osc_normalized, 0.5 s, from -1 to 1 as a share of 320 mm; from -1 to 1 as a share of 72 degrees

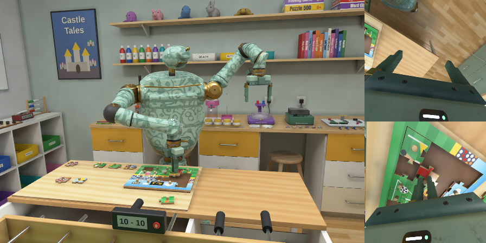R 449 -37 47, 0 0 -100, 94 35 0, 11. L 354 415 359, 0 0 -100, 0 100 0, 110. Base. Camera 1690 -174 555, -97 14 -21, 15 99 -2

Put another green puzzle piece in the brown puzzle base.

[0.001, -0.001, -0.038, 0.000, 0.000, 0.000, 1.00, 0.000, 0.000, 0.000, 0.000, 0.000, 0.000, -1.00, 0.000, 0.000, 0.000]
